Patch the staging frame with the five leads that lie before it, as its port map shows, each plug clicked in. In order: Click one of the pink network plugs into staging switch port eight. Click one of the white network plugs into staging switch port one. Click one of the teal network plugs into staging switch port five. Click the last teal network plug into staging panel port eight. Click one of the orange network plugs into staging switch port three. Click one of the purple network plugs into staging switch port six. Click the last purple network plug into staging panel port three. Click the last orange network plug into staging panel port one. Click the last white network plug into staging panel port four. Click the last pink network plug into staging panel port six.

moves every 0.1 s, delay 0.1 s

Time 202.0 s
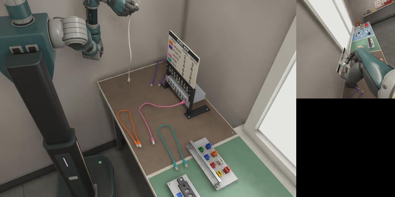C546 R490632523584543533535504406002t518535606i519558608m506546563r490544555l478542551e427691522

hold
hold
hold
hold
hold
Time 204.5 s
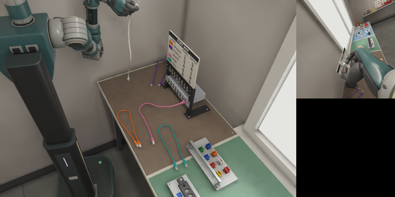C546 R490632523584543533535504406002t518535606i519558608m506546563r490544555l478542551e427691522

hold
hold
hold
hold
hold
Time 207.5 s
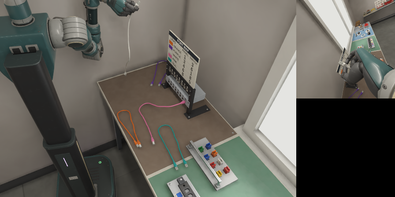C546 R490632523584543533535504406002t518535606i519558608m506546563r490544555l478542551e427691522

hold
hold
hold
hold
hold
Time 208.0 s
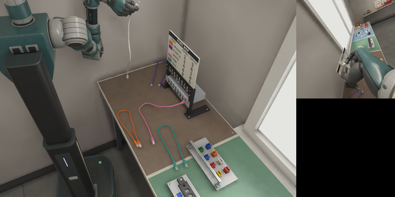C546 R490632523584543533535504406002t518535606i519558608m506546563r490544555l478542551e427691522

hold
hold
hold
hold
hold
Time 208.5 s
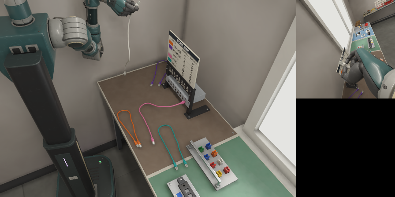C546 R490632523584543533535504406002t518535606i519558608m506546563r490544555l478542551e427691522

hold
hold
hold
hold
hold
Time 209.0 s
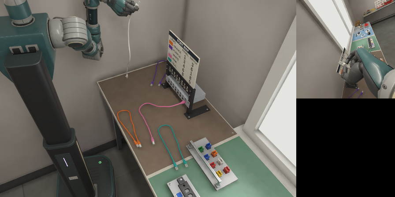C546 R490632523584543533535504406002t518535606i519558608m506546563r490544555l478542551e427691522

R497506501501499499500
R495514503501497499500
R493523505501496498500
R491529507501495497500
R490535508500494497500e494529454
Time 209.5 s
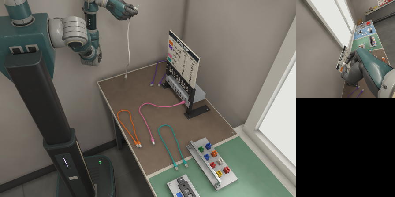C546 R489639526584541537539504408002t518535606i519558608m506546563r490544555l478542551e425696516

R489538508500493497500e495526450
R491540507500493499500e494522451
R493540505499493502500t500510495i501491496e501518454
R495540502496493504500e509514458
R498541500494492506500t501512493i502489494e510511460
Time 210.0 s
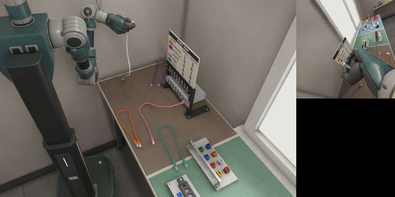C546 R485660531578540547551501414002t517535606i518558608m506546563r490544555l478542551e424711486

R500541498494492508500t502514492i503487492e503508463
R500540497493492508500t502516491i503485491e505505464
R499540497493493508500t503518489i504483489e506504466
R500541497492493508500t503520487i504482487e510502467
R501541497492493508500i504481487e508501468
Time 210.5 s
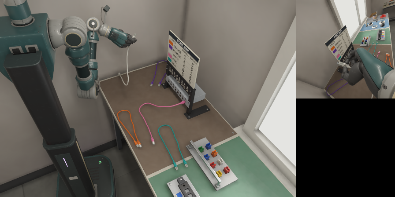C546 R485680531567554551561499421002t517535606i518558608m506546563r490544555l478542551e427713471

R501540497492493508500e506500471
R502539498492494509500e507499479
R503539501493496510500e506499488
R506538505493500512500e502500502
R508537508493503514500e498501515
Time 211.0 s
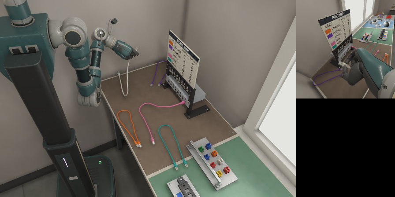C546 R486702531552570548569499428002t517535606i518558608m506546563r490544555l478542551e430713458

R509535511494505515500e498501524
R510535511495506516500e499501527
R511534511495506516500e502500529
R513533510495505516500e504499527
R516532504495505514500e507498520
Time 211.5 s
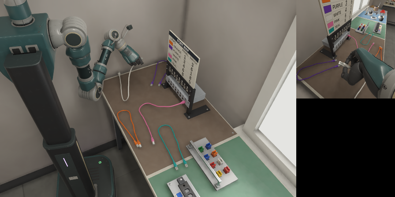C546 R493723537532588535560510420002t517535606i518558608m506546563r490544555l478542551e430713472

R520531495495504511500e510498511
R524525485495502506500e513500498
R526519477495500501500e519500485
R526515472495499498500t503519488i504482488e520500477
R526514470494499497500t502515491i503486491m500500499l500501500e517499476
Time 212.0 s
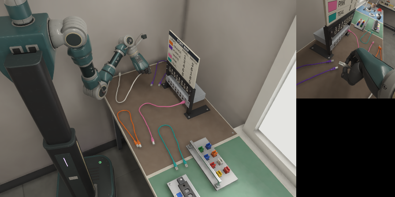C546 R504735530524593527556509418002t517535606i518558608m506546563r490544555l478542551e435713472

R526513471494499496500t501510494i502490494l500501499e513499479
R526513472495499496500i502491495e512498480
R526514475495499497500l501500500
R525515479496499497500t501510495m500500501
R522514490
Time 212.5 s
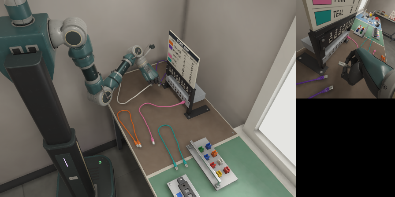C546 R518742517529594518558498418002t518535606i519558608m506546562r490544555l478543550e443712461

R518513500499500499500
R513510505
R508506504
R503503502
R501501501
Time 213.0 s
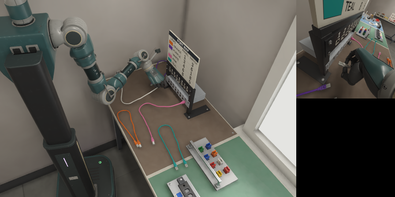C546 R526748517530594517558496419002t518535606i519558608m506546563r490544555l478542550e447711462

R501500500
R500500500
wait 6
R499499500
hold
hold
hold
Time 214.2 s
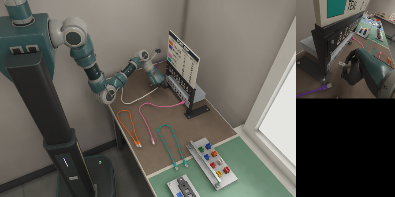C546 R526748517530594517558496419002t518535606i519558608m506546563r490544555l478542550e447711463

R501500500500501499500
R502500501500502498500
R503500502501503497500
R503500503501503496500
R503500503501503496500
R503500502501504497500
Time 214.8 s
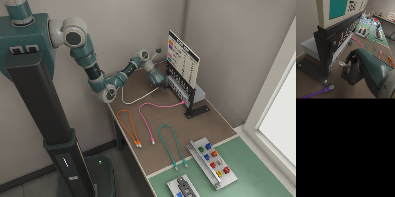C546 R528749518535592516554494416002t518535606i519558608m506546563r490544555l478542550e447711465

R503500502501504497500
R503501502501504497500t502509495r500500501l500499501
R502501502500502497500
R501500501
hold
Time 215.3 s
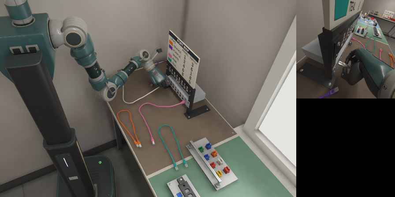C546 R530749520540590515549493413002t518535606i519558608m506546563r490544556l478542551e448711468

R500500498
R501501498
R501502497
R501501498501502500500
R500499499501503499500
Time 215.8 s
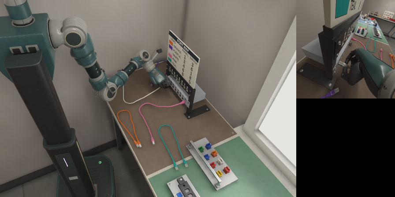C546 R531750519541590515549492413002t518535606i520558608m506546563r490544556l478542551e448711468

R500498501500504498500
R500497501500504498500t503511494i501490494
R500496502501505497500t502513493i501488493
R501495503501505496500t503515492i502486492e503499506
R501495503501504496500t504517490i504485490
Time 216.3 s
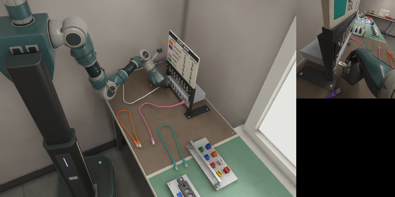C546 R531749520544589513543492410003t517534606i518558608m506546563r490544556l478542551e447711470

R502496503501502497500t504519488i504483488
R503497502501501498500t504521487i504481486
R505498502501500497500
R500500500500500500500
R499499500500500500500
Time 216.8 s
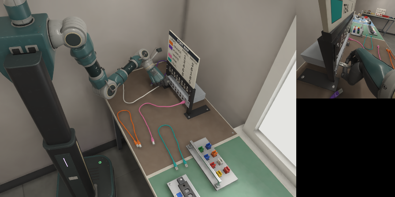C546 R531749520549586513539491408002t518535606i519558608m506546563r490544556l478542551e448711471

hold
hold
hold
R499499499
R499499499501500499500t503519488i503482487r500500499
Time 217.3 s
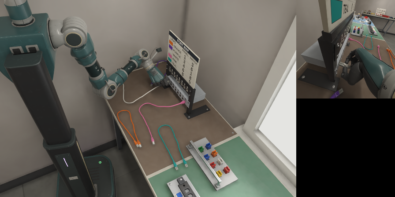C546 R531748520549586513539491408002t518535606i519558608m506546563r490544556l478542551e447711471

R497499498501499499500t503515492i502485491m500500498r500500498l500501499
R494499497501498501500t502510495i501489494r500501498
R494499496500496504500t502509495i501491494m500500499r500500499
R495500495499494507500l501500500
R497500496499494507500
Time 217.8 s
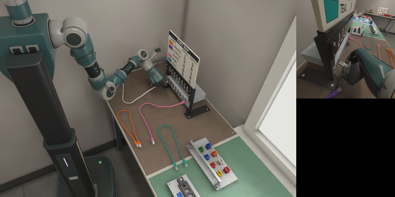C546 R529748520547587515542493409002t519535606i518558608m506546561r490544555l477542550e446712469

R498500497499495505500i502491495m500500501r500500501
R498499498499497502500
R498499499499498501500
R498500499500499501500
hold
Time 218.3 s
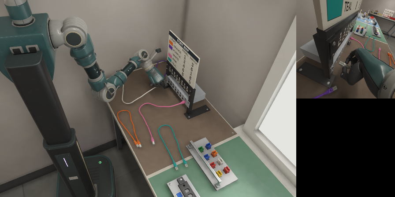C546 R528749519539590516549494413002t520535606i519558608m506546562r490544556l478542550e446712467

hold
R500499499
hold
hold
hold
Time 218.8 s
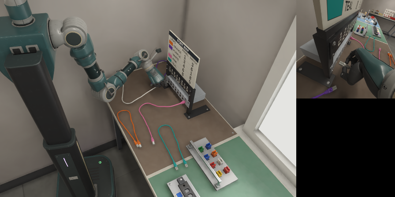C546 R528749519539591516549495413002t520535606i519558608m506546562r490544556l478542550e446712466

hold
hold
Rt499509496l500500501
hold
hold
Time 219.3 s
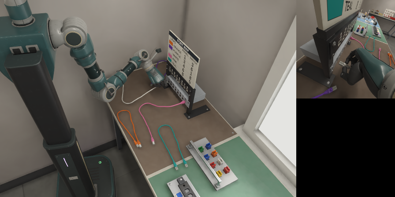C546 R528749519539591516549495413002t520535606i519558608m506546562r490544556l478542550e447712466

hold
hold
hold
hold
R500499499500498500500
